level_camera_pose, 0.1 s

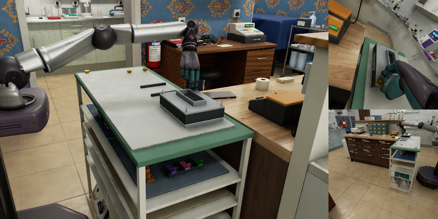R 121 355 1068, 0 100 -1, 0 -1 -100, 10, tips 9 35 122, 22 63 125, 6 56 123, -10 43 56, -22 42 51. Base. Camera 1294, 1 40 92, 100 -2 0
R530589517500600499500499400010t500500500i500500500m500500500r500500500l500500500 B500500500

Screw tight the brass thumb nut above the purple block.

R531588517501600500497500400000t518539477i497472486m499490495l501500500
